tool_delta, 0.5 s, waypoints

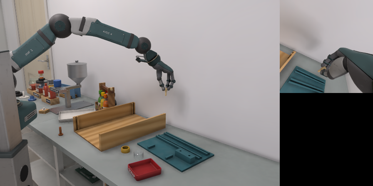R 125 279 1123, 6 99 -12, 92 -1 38, 6, tips 15 37 124, 25 57 126, 6 59 125. Base. Camera 555, 0 26 97, 100 0 0

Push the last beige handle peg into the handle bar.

R500500500500500499494t502511496i498493497m500496498 B502500666
